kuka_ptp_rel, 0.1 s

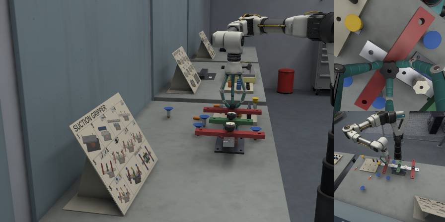R joints 89 68 -96 117 -94 84 162, 400 -264 137, -1 0 -100, 38 92 -1, 27, tips 0 -20 199, 17 10 199, -17 10 199. Torso joints 443. Base. Camera 1136 1337 603, -25 -93 -27, -97 26 0

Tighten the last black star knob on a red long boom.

PTP_REL {A1 -0.02, A2 0.10, A3 0.01, A4 0.09, A5 0.05, A6 -0.01, A7 -0.40}
GRIP(13.4)
SET_thumb({thumb_x 0.0, thumb_y -11.0, thumb_z 3.0})
SET_index({index_x 16.0, index_y 7.0, index_z 6.0})
SET_middle({middle_x -15.0, middle_y 9.0, middle_z 6.0})
